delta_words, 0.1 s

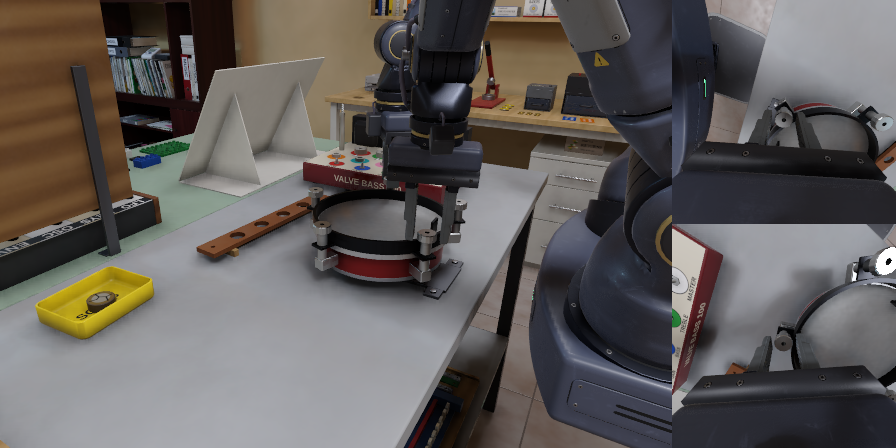R 100 263 807, 1 100 0, 10 0 -100, 34. L 125 263 575, 0 100 -1, -97 0 24, 34. Base. Camera 369, 0 40 91, 100 -1 0

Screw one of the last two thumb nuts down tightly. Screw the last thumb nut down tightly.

R down 1 ccw 30 L down 1 ccw 30 B500500500
